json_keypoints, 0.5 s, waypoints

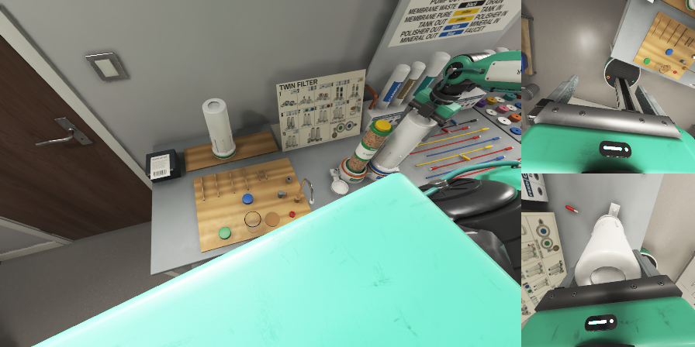R 346 -724 262, 1 1 -100, -99 -10 -1, 89. L 404 297 549, 0 0 -100, 0 -100 0, 110. Base. Head -25 57. Camera 118 -33 749, 49 -23 -84, -43 -90 0
{"right": {"points": [344.3, -726.1, 381.5, 399.8, -718.8, 262.2, 291.3, -729.9, 260.9]}, "left": {"points": [403.8, 296.5, 668.6, 403.6, 231.6, 548.5, 403.5, 361.6, 548.7]}, "base": [0.0, 0.0, 0.000], "head": [-0.444, 0.989]}

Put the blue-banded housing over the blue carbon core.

{"right": {"points": [343.2, -717.0, 379.7, 375.2, -758.3, 260.8, 313.9, -680.2, 258.7]}, "left": {"points": [403.6, 297.1, 668.9, 403.5, 232.0, 548.9, 403.3, 362.0, 548.8]}, "base": [0.0, 0.7, 0.000], "head": [-0.443, 0.988]}
